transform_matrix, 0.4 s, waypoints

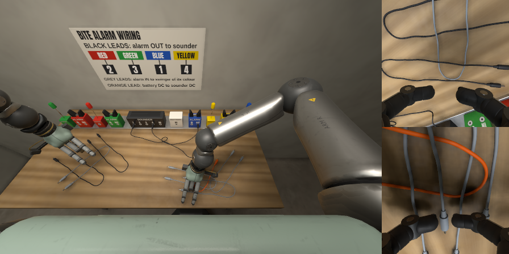R 315 2 14, -3 18 -98, -99 13 6, 15, tips 0 -18 128, 23 102 129, 0 15 129, -23 102 129. L 428 520 128, 8 -13 -99, 64 77 -5, 24, tips 0 22 129, 23 -101 131, 0 -20 131, -23 -102 130. Base. Head 0 52. Camera 130 3 661, 62 0 -79, 0 -100 0
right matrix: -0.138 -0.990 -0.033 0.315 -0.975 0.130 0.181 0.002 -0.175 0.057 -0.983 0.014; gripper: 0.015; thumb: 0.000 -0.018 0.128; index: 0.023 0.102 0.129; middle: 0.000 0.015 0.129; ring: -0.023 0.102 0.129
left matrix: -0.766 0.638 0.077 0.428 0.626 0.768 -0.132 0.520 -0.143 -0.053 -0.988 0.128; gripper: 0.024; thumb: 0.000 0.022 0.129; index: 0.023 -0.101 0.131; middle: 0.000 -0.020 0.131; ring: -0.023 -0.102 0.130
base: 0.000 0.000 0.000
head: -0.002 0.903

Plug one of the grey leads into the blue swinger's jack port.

right matrix: -0.138 -0.990 -0.031 0.316 -0.975 0.130 0.182 0.002 -0.176 0.056 -0.983 0.002; gripper: 0.006; thumb: 0.000 -0.016 0.129; middle: 0.000 0.012 0.130; ring: -0.023 0.103 0.129
left matrix: -0.766 0.638 0.077 0.428 0.626 0.768 -0.132 0.520 -0.144 -0.053 -0.988 0.128; index: 0.023 -0.104 0.128; ring: -0.023 -0.103 0.129
head: -0.004 0.904
